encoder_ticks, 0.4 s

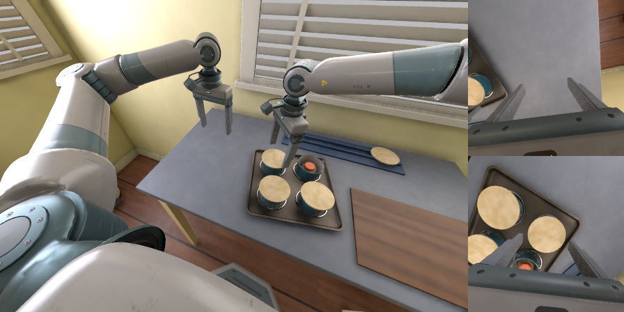R joints 110 6 -106 94 -71 75 -45, 556 71 92, 0 0 -100, 79 61 0, 110. L joints 94 57 -80 112 97 -101 56, 544 329 127, 0 0 -100, 0 100 0, 103. Torso joints 637. Base. Camera 127 39 502, 61 31 -73, 45 -89 0
3295,2116,838,3114,1240,2904,1532,110,3122,2700,1134,3327,3153,899,2685,103,637,0,0,2048

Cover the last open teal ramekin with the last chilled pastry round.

3305,2213,812,3092,1233,2931,1436,113,3121,2700,1134,3327,3152,899,2684,103,638,0,0,2048
